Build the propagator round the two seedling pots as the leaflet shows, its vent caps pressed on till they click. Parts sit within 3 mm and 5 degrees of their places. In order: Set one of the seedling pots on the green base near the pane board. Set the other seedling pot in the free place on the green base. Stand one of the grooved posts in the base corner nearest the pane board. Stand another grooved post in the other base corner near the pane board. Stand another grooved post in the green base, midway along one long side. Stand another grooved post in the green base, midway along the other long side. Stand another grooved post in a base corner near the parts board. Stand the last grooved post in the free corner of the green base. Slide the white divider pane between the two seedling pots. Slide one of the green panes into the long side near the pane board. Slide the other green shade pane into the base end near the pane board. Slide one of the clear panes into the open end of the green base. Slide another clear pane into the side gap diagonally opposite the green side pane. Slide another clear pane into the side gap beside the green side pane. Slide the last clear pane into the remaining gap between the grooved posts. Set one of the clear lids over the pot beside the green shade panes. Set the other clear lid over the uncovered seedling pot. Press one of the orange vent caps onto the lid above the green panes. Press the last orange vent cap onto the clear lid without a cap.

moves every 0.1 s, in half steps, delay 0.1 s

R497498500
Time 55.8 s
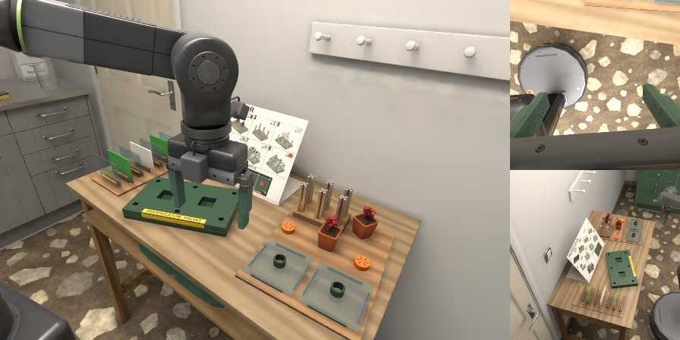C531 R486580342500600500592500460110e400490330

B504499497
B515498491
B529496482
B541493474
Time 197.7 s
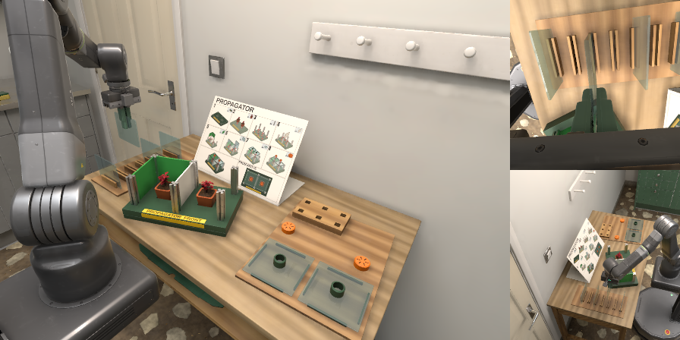C531 R394602487500600500562500579003e398498406

R556462464500518500500
R581470451500528500500
R599478443500534500500
R604486439500536500500
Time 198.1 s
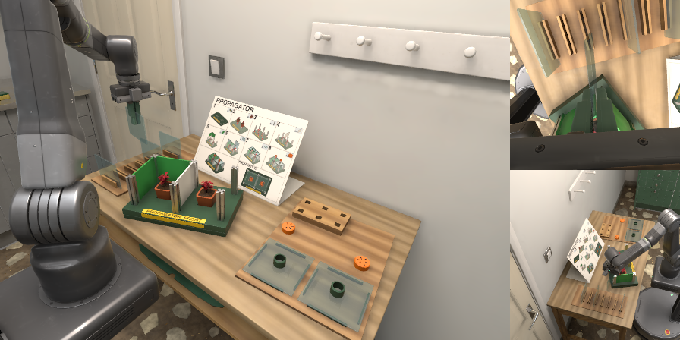C531 R407596479500600500574500568003e403494398

R606492438499538498500
R607494437500538497500
R607494437500538497500
R607494437500538500500
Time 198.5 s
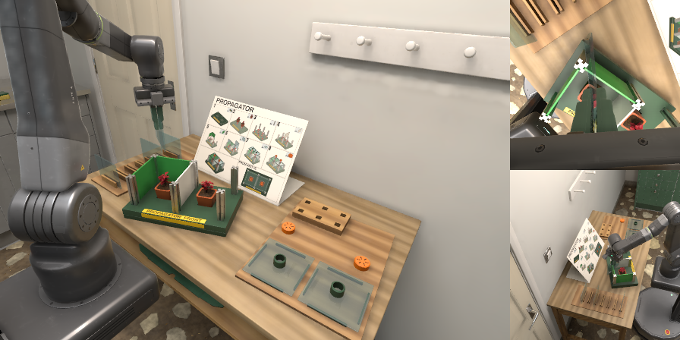C531 R430594465500600500590500544003e410491388

R607496437500536500500
R608496438499536498500
R607496439499538498500
R607496439499538498500
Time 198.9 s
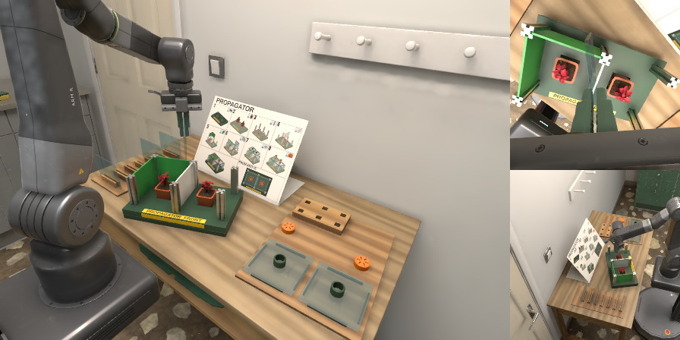C531 R454593452499600500599501517003e415489381

R607496437499538498500
R606500438499536498500
R596514445499534498500
R580528454499528498500
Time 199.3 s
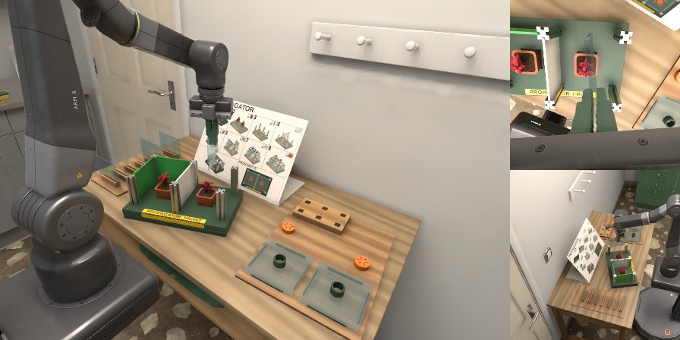C531 R477593438499600500599501489003e421489379

R547538473499516498500
R517538493
R500524500
R497508500
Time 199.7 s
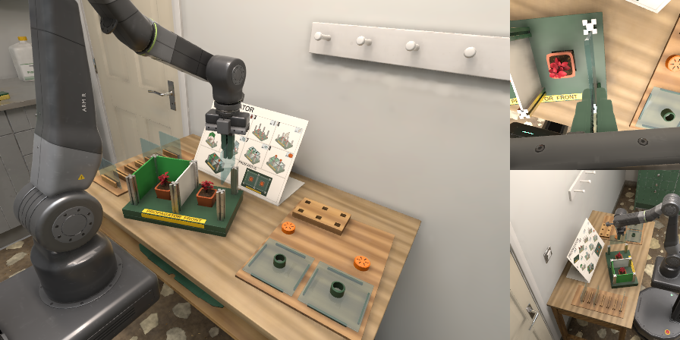C531 R485601434500600500598500479003e427491383

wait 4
R498498501
hold
hold
hold
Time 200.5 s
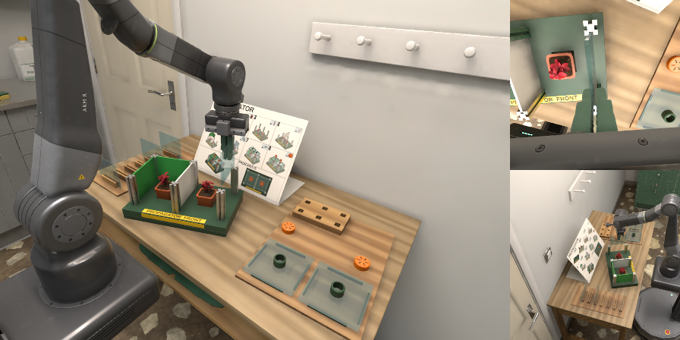C531 R485601434500600500598500479003e427491383

R499502498
R499506498
R499510498
R499510498
R500510500
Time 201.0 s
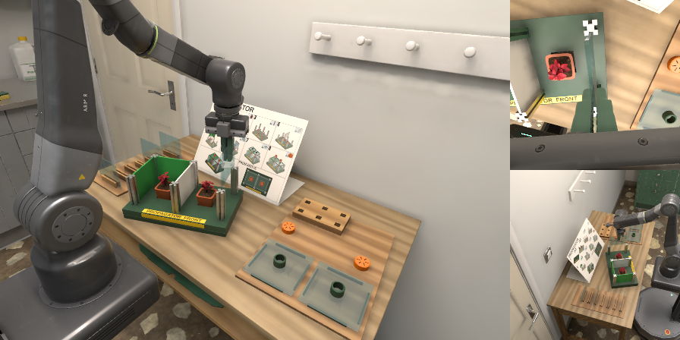C531 R485603434500600500598500479003e428491384

R500510500
R499510498
R499508498
R499504498
